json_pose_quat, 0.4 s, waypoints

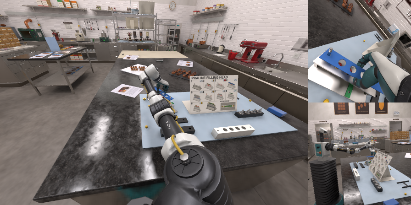R 380 -750 141, -2 0 -100, -48 -88 1, 39, tips 14 18 124, 23 72 125, 7 72 125, -10 43 56, -22 42 51. Base. Head -58 34. Camera 57 -82 564, 41 -70 -58, -85 -53 3
{"arm": {"position": [0.380, -0.750, 0.141], "rotation": [0.003, 0.969, -0.246, -0.008], "gripper": 0.039, "thumb": [0.014, 0.018, 0.124], "index": [0.023, 0.072, 0.125], "middle": [0.007, 0.072, 0.125], "ring": [-0.010, 0.043, 0.056], "little": [-0.022, 0.042, 0.051]}, "base": [0.000, 0.000, 0.000], "head": [-1.016, 0.599]}

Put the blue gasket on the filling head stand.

{"arm": {"position": [0.380, -0.749, 0.131], "rotation": [0.002, 0.970, -0.245, -0.007], "gripper": 0.025, "thumb": [0.016, 0.037, 0.121], "index": [0.023, 0.063, 0.123], "middle": [0.007, 0.066, 0.123], "ring": [-0.010, 0.044, 0.056], "little": [-0.021, 0.042, 0.051]}, "head": [-1.007, 0.598]}
